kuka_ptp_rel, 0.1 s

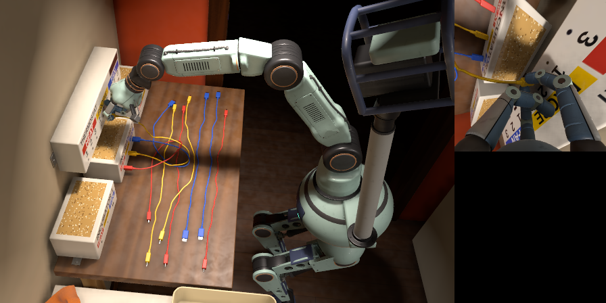R joints 0 21 69 -1 45 3, 679 -4 200, 56 -1 -83, 83 -3 56, 20, tips 0 28 102, 11 -7 138, -11 -5 140. Torso joints 148. Base. Camera 346 938 1129, -2 -67 -74, -100 -5 7

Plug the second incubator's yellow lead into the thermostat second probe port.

PTP_REL {A1 -0.03, A2 -1.09, A3 1.72, A4 -0.04, A5 -0.68, A6 0.05}
GRIP(19.2)
